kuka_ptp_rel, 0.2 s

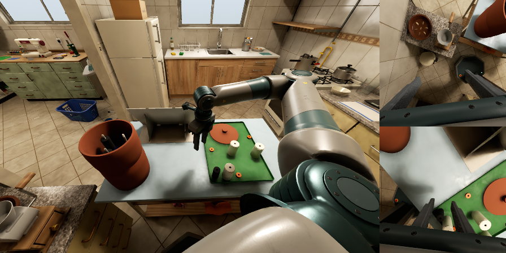R joints 92 62 -96 134 -93 86 54, 441 -291 194, 0 0 -100, 30 -95 0, 48. L joints 13 122 9 114 128 -96 25, 366 483 501, 0 0 -100, 0 -100 0, 128. Torso joints 819. Base. Head -31 43. Camera 125 -42 690, 63 -37 -68, -51 -86 0

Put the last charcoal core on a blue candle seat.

R: PTP_REL {A1 -2.07, A2 5.94, A3 -2.94, A4 0.73, A5 -3.92, A6 -2.79, A7 -5.13}
L: PTP_REL {A1 -0.14, A2 0.12, A3 0.13, A4 -0.24, A5 0.11, A6 -0.08, A7 -0.14}
SET_torso({t1 -1.5})
